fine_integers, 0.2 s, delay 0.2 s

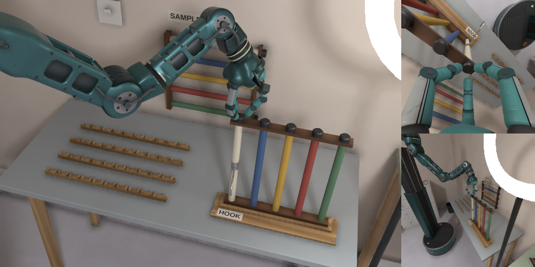R 617 -86 1079, -1 0 -100, -75 66 1, 25, tips 0 -21 152, 18 10 152, -18 11 153. Base. Camera -9 -744 1759, 47 61 -64, 80 -59 2
61722,-8610,107881,12841,-28545,-83,2521,0,-2071,15212,1818,1050,15217,-1819,1050,15264,0,0,0

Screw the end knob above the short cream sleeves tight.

61801,-8777,107599,17473,-26113,-41,2613,0,-2067,15248,1843,1075,15222,-1865,1030,15263,-7,0,1
